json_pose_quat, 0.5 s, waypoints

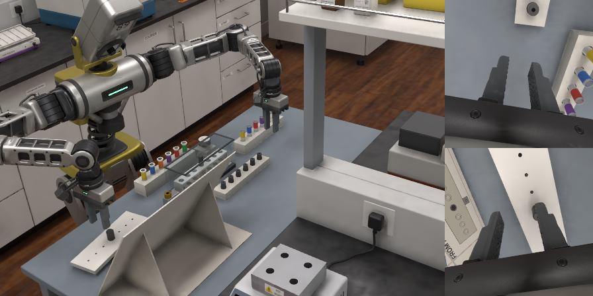R 385 -306 126, 0 0 -100, -99 -15 0, 40. L 416 370 127, 0 0 -100, -100 -1 0, 25. Base. Camera 1539 -932 1071, -62 59 -51, 72 69 -7
{"right": {"position": [0.385, -0.306, 0.126], "rotation": [0.001, 0.758, -0.653, 0.000], "gripper": 0.040}, "left": {"position": [0.416, 0.370, 0.127], "rotation": [0.002, 0.709, -0.705, 0.001], "gripper": 0.025}, "base": [0.000, 0.000, 0.000]}

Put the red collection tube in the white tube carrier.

{"left": {"position": [0.419, 0.380, 0.121], "rotation": [0.000, 0.707, -0.707, -0.001]}}
